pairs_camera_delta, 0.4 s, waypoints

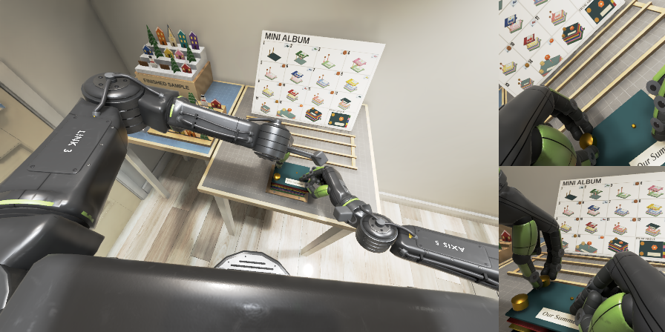R 164 38 556, -61 0 79, 25 -95 19, 0, tips 21 44 80, 18 43 122, 6 44 74, -10 40 66, -22 39 60. L 98 -15 579, 0 55 83, -38 77 -51, 14, tips 18 -32 124, 23 -61 125, 6 -61 124, -10 -40 62, -21 -40 56. Base. Head 5 57. Camera 549, 0 -55 -83

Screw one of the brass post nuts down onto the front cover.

R: position x=+0 y=+2 z=+3 rotation rx=-0.3 ry=+0.1 rz=+0.0 thumb thumb_x=+0 thumb_y=+0 thumb_z=+0 index index_x=-2 index_y=+0 index_z=+0 middle middle_x=+0 middle_y=+0 middle_z=+0 ring ring_x=+0 ring_y=+0 ring_z=+0 little little_x=+0 little_y=+0 little_z=+0 | L: position x=-1 y=-2 z=+1 rotation rx=+0.0 ry=+23.0 rz=+34.6 grip=-14 thumb thumb_x=-3 thumb_y=-11 thumb_z=-3 index index_x=+0 index_y=+3 index_z=-1 middle middle_x=+0 middle_y=+3 middle_z=-1 ring ring_x=+0 ring_y=+0 ring_z=-4 little little_x=+0 little_y=+0 little_z=-3 | base forward=+0 left=+0 turn_left=+0.0
